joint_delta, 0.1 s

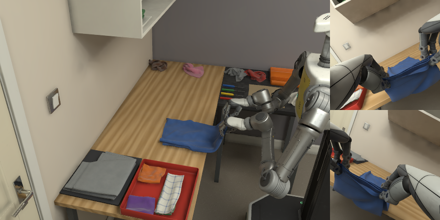R joints 11 31 -59 136 -29 -80 69, 475 -82 147, 42 19 -89, 90 0 43, 0, tips 17 39 135, 26 54 136, 7 55 137, -11 52 132. L joints 22 36 -70 136 -28 -86 82, 475 67 148, 42 -19 -89, -90 -1 -43, 0, tips 17 -41 135, 26 -56 136, 9 -58 137, -11 -51 132. Torso joints 756. Base. Camera 423 1569 1195, 21 -82 -53, -97 -25 0

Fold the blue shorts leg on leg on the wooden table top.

R514498513500508502496500t506545475i492474485m498483491r500500500 L515502512501509501491500t507455474i492527486m496518490r500499500 B500500500
